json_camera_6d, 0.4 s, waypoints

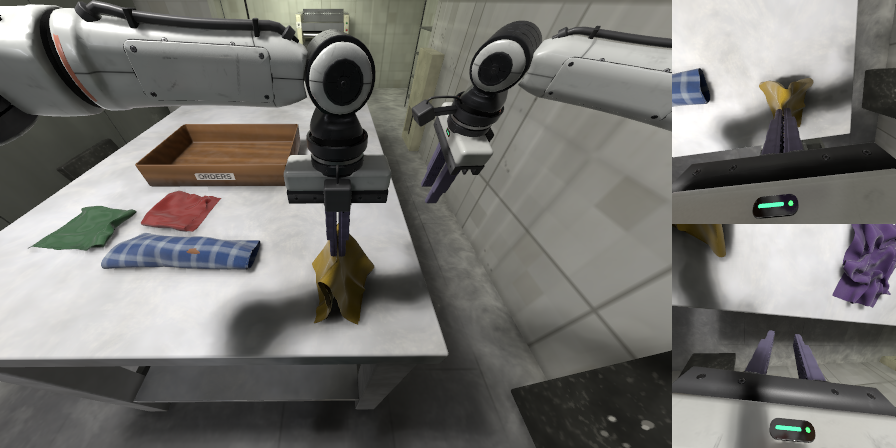R 211 -77 503, 1 50 87, 0 -87 50, 36. L 3 41 395, 1 71 70, 100 -1 -1, 3. Base. Head 0 45. Camera 428, 0 -71 -71
{"right": {"position": [0.211, -0.077, 0.503], "rotation": [-1.000, 0.003, 0.005, 0.000, -0.865, 0.501], "gripper": 0.036}, "left": {"position": [0.003, 0.041, 0.395], "rotation": [-0.001, -0.705, 0.709, 1.000, -0.007, -0.006], "gripper": 0.003}, "base": [0.000, 0.000, 0.000], "head": [-0.001, 0.783]}

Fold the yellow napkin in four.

{"right": {"position": [0.211, -0.076, 0.503], "rotation": [-1.000, 0.003, 0.006, 0.000, -0.865, 0.502], "gripper": 0.036}, "left": {"position": [0.002, -0.003, 0.395], "rotation": [-0.001, -0.726, 0.687, 0.999, -0.036, -0.036], "gripper": 0.000}, "base": [0.000, 0.000, 0.000], "head": [-0.003, 0.783]}
